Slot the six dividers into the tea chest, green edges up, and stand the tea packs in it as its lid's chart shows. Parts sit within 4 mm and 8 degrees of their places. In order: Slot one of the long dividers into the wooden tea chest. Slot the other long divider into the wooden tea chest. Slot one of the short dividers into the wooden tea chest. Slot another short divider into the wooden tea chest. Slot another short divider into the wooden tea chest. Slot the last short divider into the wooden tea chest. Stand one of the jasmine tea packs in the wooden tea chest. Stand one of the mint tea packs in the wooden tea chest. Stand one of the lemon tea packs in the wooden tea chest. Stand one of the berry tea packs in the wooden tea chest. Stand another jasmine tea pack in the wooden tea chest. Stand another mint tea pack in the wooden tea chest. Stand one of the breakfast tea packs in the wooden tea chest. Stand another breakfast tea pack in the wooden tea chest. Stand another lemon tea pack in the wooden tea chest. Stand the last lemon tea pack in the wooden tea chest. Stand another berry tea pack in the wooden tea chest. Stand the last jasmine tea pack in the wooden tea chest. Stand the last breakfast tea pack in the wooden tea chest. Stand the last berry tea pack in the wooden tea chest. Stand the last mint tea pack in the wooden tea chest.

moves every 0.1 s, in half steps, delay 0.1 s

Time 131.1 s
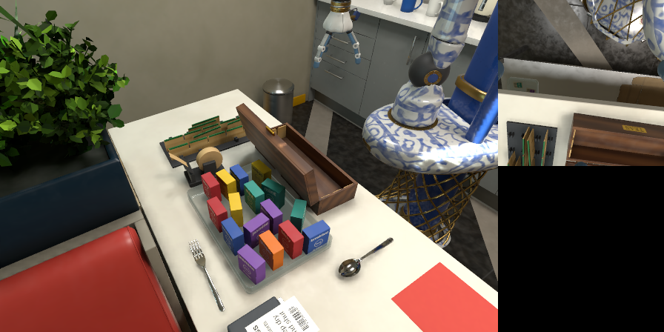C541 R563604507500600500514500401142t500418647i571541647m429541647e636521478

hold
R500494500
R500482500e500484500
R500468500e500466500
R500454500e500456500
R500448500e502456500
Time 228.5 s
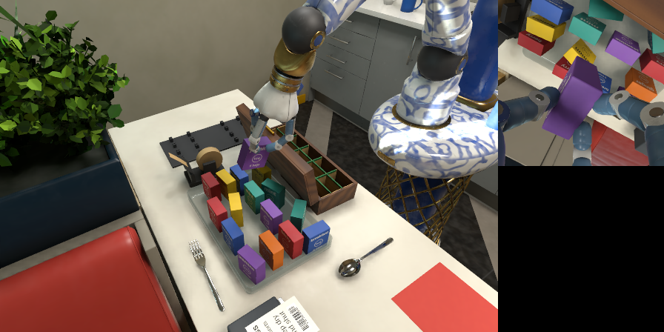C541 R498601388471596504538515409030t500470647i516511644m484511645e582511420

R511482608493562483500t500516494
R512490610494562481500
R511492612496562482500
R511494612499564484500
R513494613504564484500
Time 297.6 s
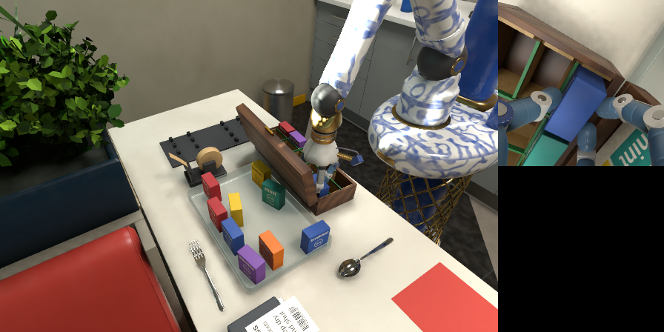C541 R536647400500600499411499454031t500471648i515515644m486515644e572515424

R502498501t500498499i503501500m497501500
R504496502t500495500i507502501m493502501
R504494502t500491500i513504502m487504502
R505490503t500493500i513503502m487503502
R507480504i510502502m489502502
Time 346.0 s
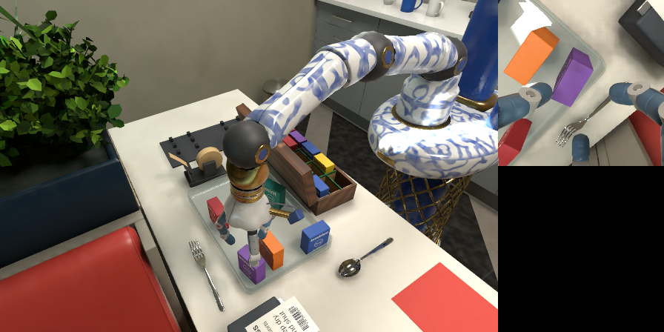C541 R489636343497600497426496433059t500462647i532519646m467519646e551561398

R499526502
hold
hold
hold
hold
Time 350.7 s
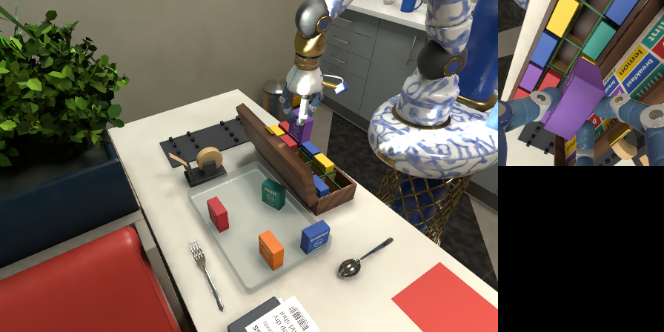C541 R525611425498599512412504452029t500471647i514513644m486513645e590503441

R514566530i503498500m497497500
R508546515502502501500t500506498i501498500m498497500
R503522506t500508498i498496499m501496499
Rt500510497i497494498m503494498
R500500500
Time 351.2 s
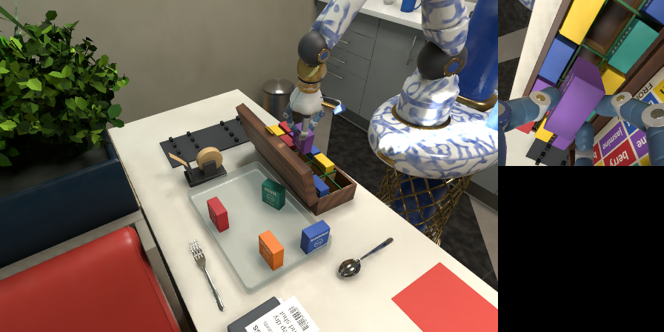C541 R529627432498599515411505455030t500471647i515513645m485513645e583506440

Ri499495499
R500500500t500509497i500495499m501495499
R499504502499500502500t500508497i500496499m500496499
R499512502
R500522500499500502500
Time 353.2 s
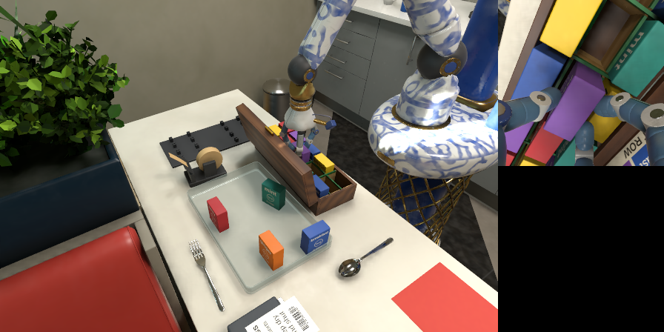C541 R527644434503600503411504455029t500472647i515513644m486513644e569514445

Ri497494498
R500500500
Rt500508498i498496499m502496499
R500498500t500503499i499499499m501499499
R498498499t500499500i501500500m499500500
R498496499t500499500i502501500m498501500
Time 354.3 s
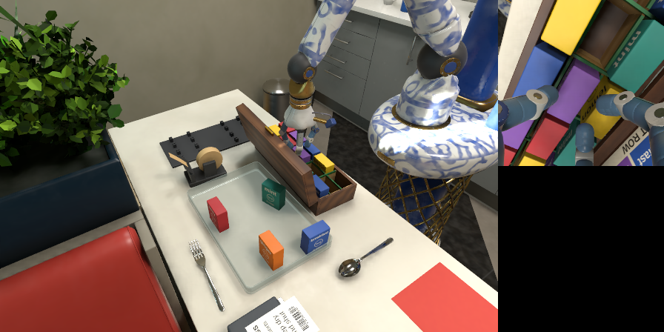C541 R527642433503600503411504455037t500467647i518515644m482515645e570513446

R501444498500490500500t500493499m486505501
R500426500498480499500i508503500
R500408500498472499500i504501500
R501400494498464499500
R501412469498458499500
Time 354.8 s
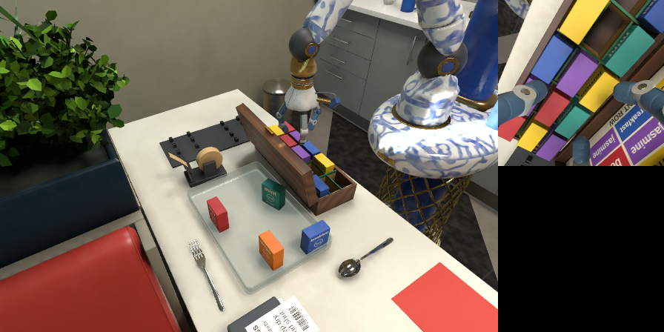C541 R527626433502600502418503444068t500457647i535521646m464521646e582506448

R499432438498454499500
R497464410498454499500
R499488398498458499500
R498500393498462499500
R499500391498462499500
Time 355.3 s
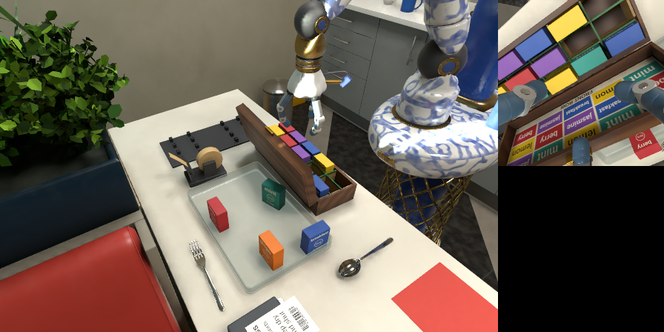C541 R527611416501600502446502416068t500457647i536521646m464521646e588504444

R499500391497462501500
R500500392497462501500
R499500394497462501500
R498500393497462501500
R498500393497462501500
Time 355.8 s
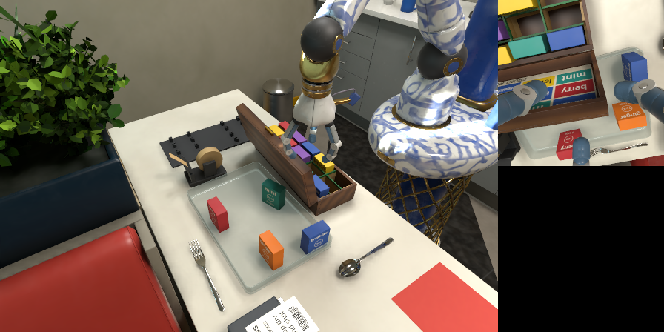C541 R526611388501600502478502402069t500457647i536521646m464521646e577509436

R500502392497460501500
R501516399497458501500
R503538413497456501500
R507568447497456501500e460542472
R512592481496458503500e464536488
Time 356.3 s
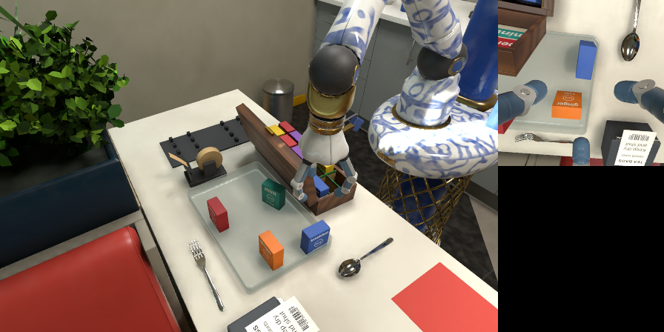C541 R526615361501600501516501401069t500457647i536521646m464521646e566520423

R513598505496462503500
R513592509497468501500
R510570507499478502500
R506546505499488502500
R504522505
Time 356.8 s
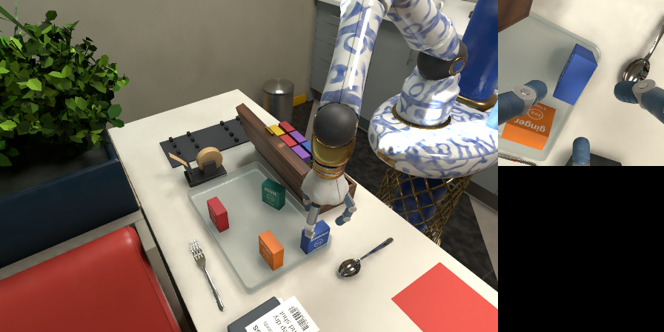C541 R529638359500600500546500411069t500457647i536521646m464521646e558529419

R502508501
hold
hold
R501520503t500503500i498499500m502499500
R503538504t500508500i493496500m507496500
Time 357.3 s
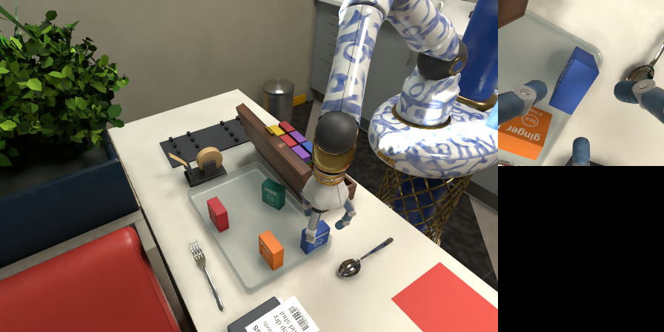C541 R530641359500600500547500412069t500457647i536521646m464521646e558530419

R503540504t500512500i490494500m510494500
R503530504t500512500i490494500m510494500
R502516501t500511500i490494500m510494500
Rt500506498i493496498m507496498
R500500500t500513495i484491493m516490493
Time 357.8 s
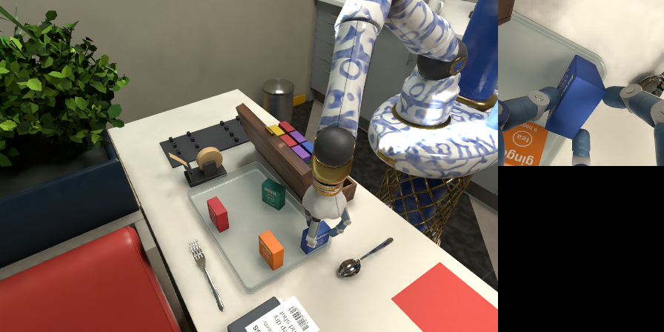C541 R530649360500600500547500412043t500471647i525515646m475515647e555533417

Rt500521490i477485486m524485486
Ri480486488m521486488
R500496500t500524490i487486493m513486492
R500480500t500521492i490488495m509487494
R500460500t500520492i493489495m506488495
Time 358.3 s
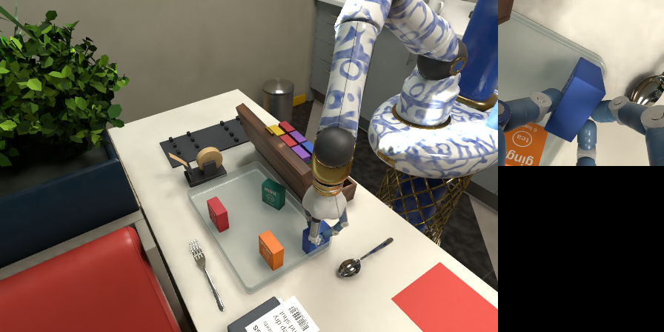C541 R530649360500600500547500412024t500473646i510512641m490512641e556533417

R500434500t500518493i496489496m505489496
R500412500500502500500t500515494i499490497m502490497
R502398501503508499500t500514495i501491499m499491499
R502394501503518499500t500513495i502492499m498491499
R500390500503530499500t500512496i503492500m497492500
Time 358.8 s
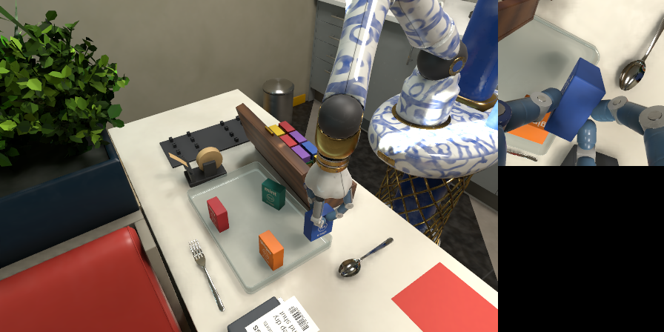C541 R530630360500600500545500411024t500472646i511512642m489512642e562524421

R500386504504542500500t500512496i503493500m497492500
R502390522506550501500t500512496i504493500m496493500
R505402543506556501500t500511496
R508428572506558501500i505494500m495494500
R511456596506556501500
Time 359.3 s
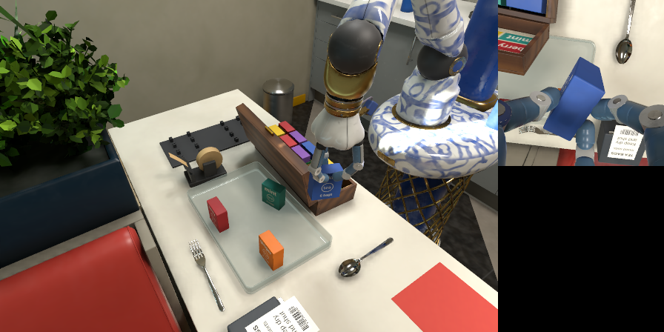C541 R531602364499600504508504400025t500471647i512512643m488512643e575513426

R510480609506552501500i506494501m495494501
R509494616504548502500i505494500
R509500616505546503500t500512496i503493500m497493500
R509502616505546503500
R511516612507550504500
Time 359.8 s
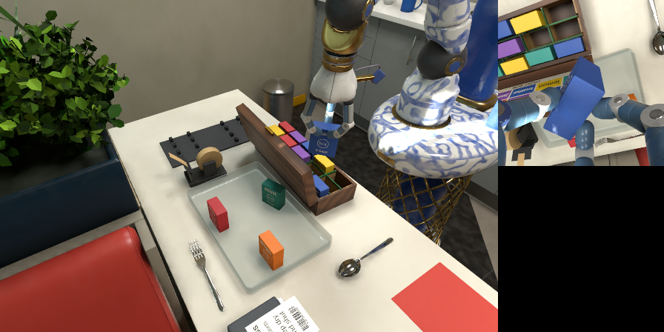C541 R534596392499600507463506407027t500471647i513512643m487512643e591503437

R510536605507554504500
R508564579506556505500
R504590552506556505500i504494500m496493500
R502602526506550505500
R500598509506540505500e436522493
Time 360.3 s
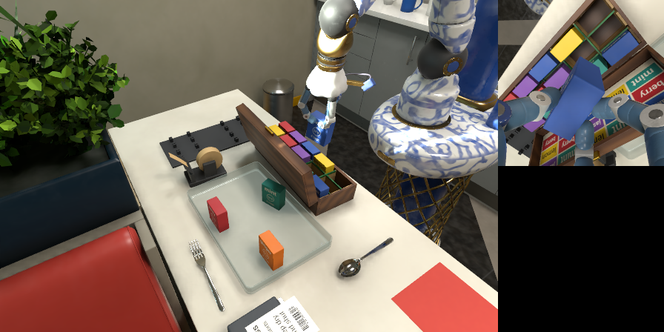C541 R536609416499599512423508436026t500471647i513512643m487512643e596501440

R500576500503526506500t500511496i501496500m500496499
R501552498500516504500
R501526498
R500508500
hold
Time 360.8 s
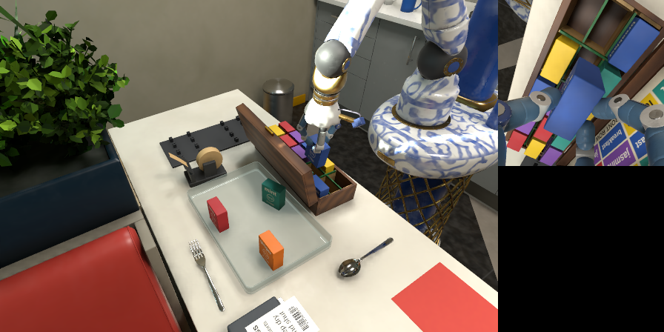C541 R536627417499599515411506455026t500471647i513512643m488512643e584506438

hold
R499502502
R499506502500502500500
R499508502
R499510502498502499500
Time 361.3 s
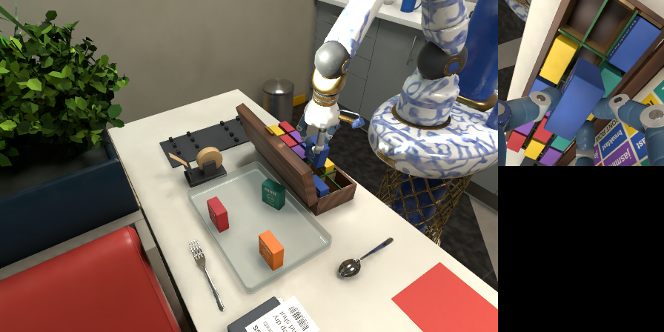C541 R536628417499599515411506456026t500471647i513512643m488512643e583506438

R499520502
R499530502
R500530500
R503526499
R502518496m498495500
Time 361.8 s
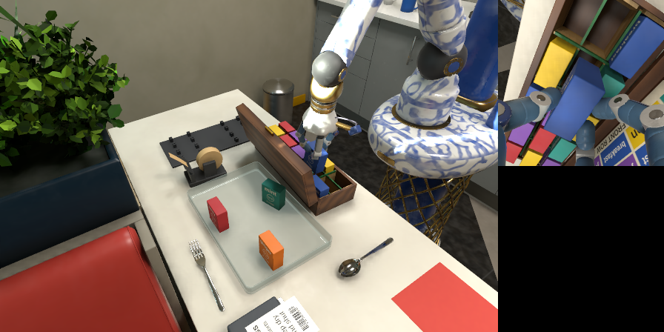C541 R536633417500599514410506456026t500471647i513512643m488512643e579508437

R503512495
R502508496498500499500
R500510500496500498500
R495514504492500498500
R494518508488500496500
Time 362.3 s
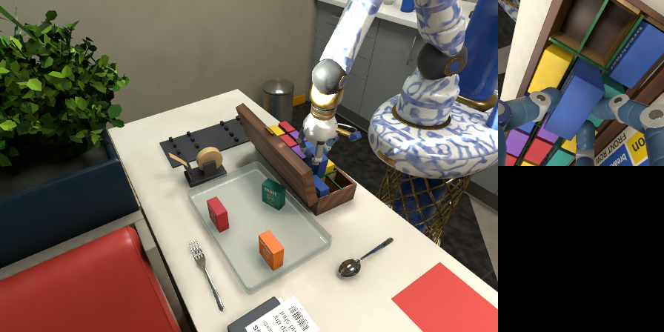C541 R536637417501599513410506456027t500471647i513512643m487512643e576510437

R493524510488500493500
R493526510489500494500
R495520506491500495500
R498512504
hold
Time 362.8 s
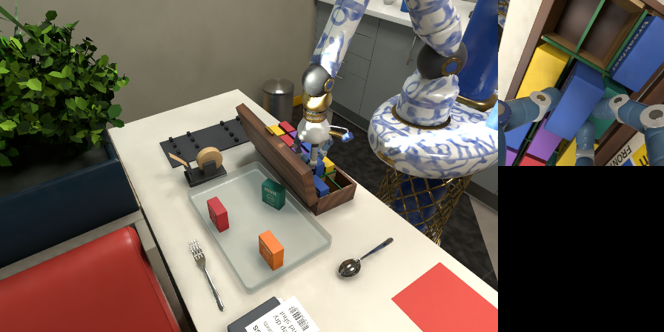C541 R535643418505600503410506456027t500471647i513512643m487512643e570513442

R500502500
hold
hold
Rt500507498i500497500m499497500
R500498500t500503499i500499500m499498500
R500494500t500499500i501500500m499500500
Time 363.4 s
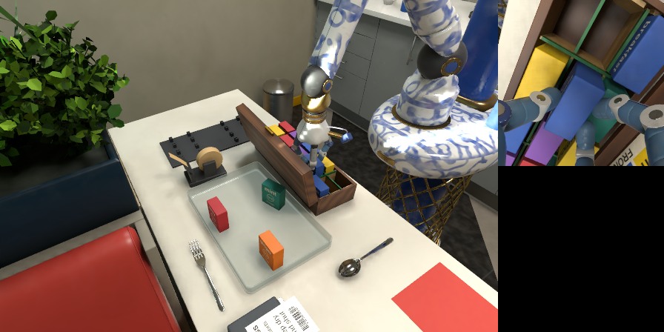C541 R535644418505600503410506456027t500471647i512513643m487513643e569514442

R500492500t500499500i502500500m499501500
R500492500t500499500i503501500m498501500
R500488500t500498499i503501500m497501500
R500476500t500495499i509504501m491503501
R500460500t500491499i515505502m485505502
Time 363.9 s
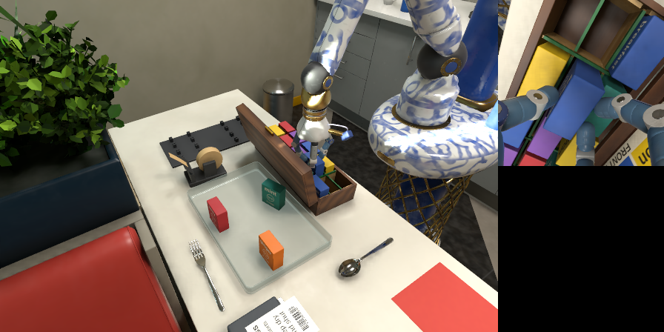C541 R535641418505600503410506456033t500468647i515514643m485514643e571513442

R500440500t500494500i515505503m485505503
R498420499497498501500t500498500i511503502m489503502
R489404494
R475400487499498502500i503500501
R450418471499498502500m498500500
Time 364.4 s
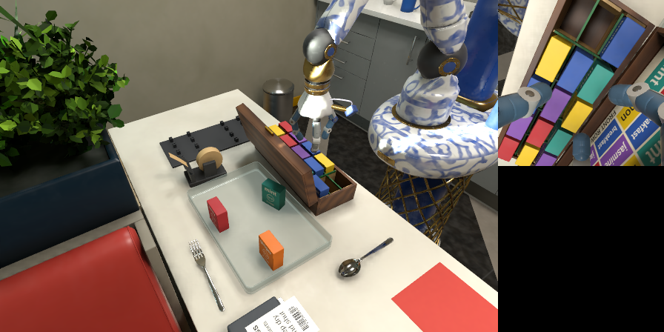C541 R533622418504600502411504455058t500462646i531519646m469519646e584506444

R425442458497498501500
R408468452497498501500
R401488448498498504500e421540490
R400498445498498504500e417550486
R398502444498498504500
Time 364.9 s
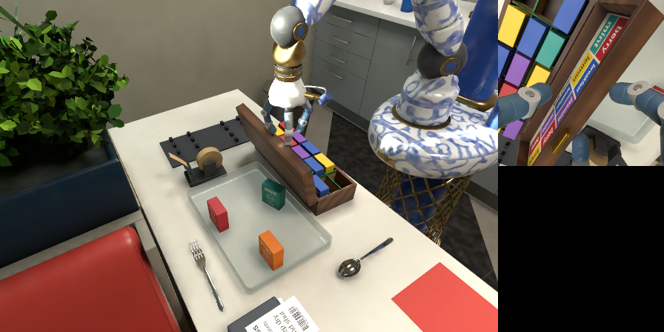C541 R512610406502600500412502453060t500462646i533519647m467519646e576510443

R398502444498498504500
R400502445499498506500
R399502447499498506500
R399506447497498505500
R400520445497498505500
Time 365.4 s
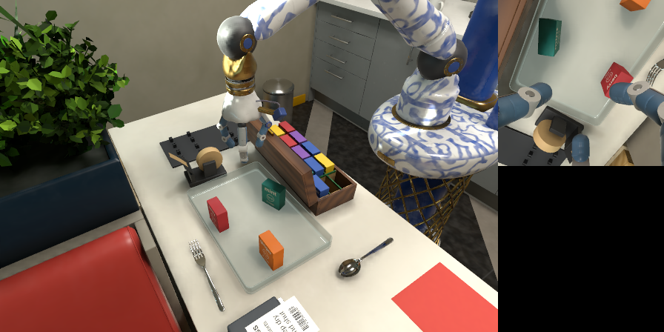C541 R485610392500600499413500452060t500462646i533519647m467519646e555527434

R407536449499498506500
R428566460499496506500
R451592472
R473602486499498506500
R489600494499498506500
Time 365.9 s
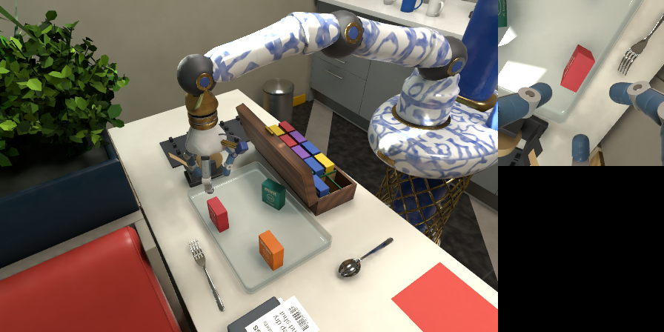C541 R467626382498600498414497450060t500462646i533519647m467519646e542556420

R497580501
R498556499
R498530499499500502500
hold
hold
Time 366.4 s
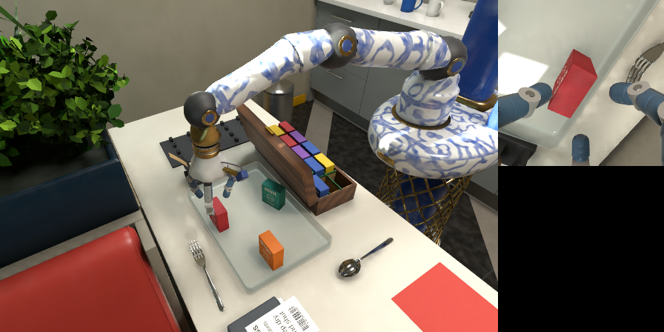C541 R466641382496600497414495449060t500462646i533519647m467519646e540563420

hold
R502510501t500501500i499499500m501500500
R502520501t500503500i495497499m504498500
R501526503t500501500i499500500m501500500
R499526502t500503500i496498499m503498500
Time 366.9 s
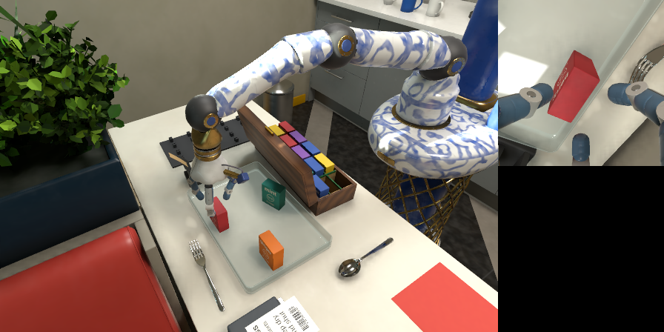C541 R466644382496600497414495449055t500464646i530517646m469518646e540563420

R500524500t500499500i502501500m499501500
R500520500t500499500
R500510500
hold
hold
